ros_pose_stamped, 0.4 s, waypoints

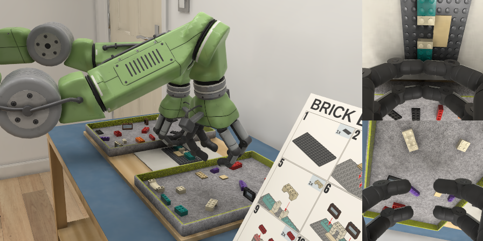R 521 -229 102, 22 11 -97, -42 91 0, 24, tips 18 -20 131, 18 20 130, -18 20 130, -18 -20 131. L 564 55 27, 2 14 -99, -100 0 -2, 0, tips 18 6 127, 18 -6 127, -18 -6 131, -18 6 130. Base. Camera 113 -865 425, 43 85 -31, 89 -45 1
right_pose: {position: {x: 0.5214, y: -0.2291, z: 0.1022}, orientation: {x: -0.215, y: 0.969, z: 0.029, w: 0.121}}
right_gripper: {position: 0.0236}
right_thumb: {thumb_x: 0.0184, thumb_y: -0.0198, thumb_z: 0.1308}
right_index: {index_x: 0.0184, index_y: 0.0198, index_z: 0.1303}
right_middle: {middle_x: -0.0184, middle_y: 0.0200, middle_z: 0.1304}
right_ring: {ring_x: -0.0184, ring_y: -0.0195, ring_z: 0.1309}
left_pose: {position: {x: 0.5642, y: 0.0546, z: 0.0268}, orientation: {x: -0.705, y: 0.705, z: 0.041, w: 0.058}}
left_gripper: {position: 0.0000}
left_thumb: {thumb_x: 0.0184, thumb_y: 0.0063, thumb_z: 0.1266}
left_index: {index_x: 0.0184, index_y: -0.0060, index_z: 0.1271}
left_middle: {middle_x: -0.0184, middle_y: -0.0060, middle_z: 0.1309}
left_ring: {ring_x: -0.0184, ring_y: 0.0060, ring_z: 0.1305}
base: {forward: 0.0000, left: 0.0000, turn_left: 0.000}

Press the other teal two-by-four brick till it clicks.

right_pose: {position: {x: 0.5254, y: -0.2292, z: 0.1002}, orientation: {x: -0.218, y: 0.968, z: 0.032, w: 0.120}}
right_gripper: {position: 0.0247}
right_thumb: {thumb_x: 0.0184, thumb_y: -0.0199, thumb_z: 0.1301}
right_index: {index_x: 0.0184, index_y: 0.0205, index_z: 0.1305}
right_middle: {middle_x: -0.0184, middle_y: 0.0203, middle_z: 0.1305}
right_ring: {ring_x: -0.0184, ring_y: -0.0196, ring_z: 0.1310}
left_pose: {position: {x: 0.5648, y: 0.0543, z: 0.0409}, orientation: {x: -0.705, y: 0.705, z: 0.058, w: 0.054}}
left_thumb: {thumb_x: 0.0183, thumb_y: 0.0112, thumb_z: 0.1299}
left_index: {index_x: 0.0184, index_y: -0.0072, index_z: 0.1288}
left_middle: {middle_x: -0.0184, middle_y: -0.0078, middle_z: 0.1286}
left_ring: {ring_x: -0.0184, ring_y: 0.0077, ring_z: 0.1283}
base: {forward: -0.0001, left: 0.0000, turn_left: 0.000}
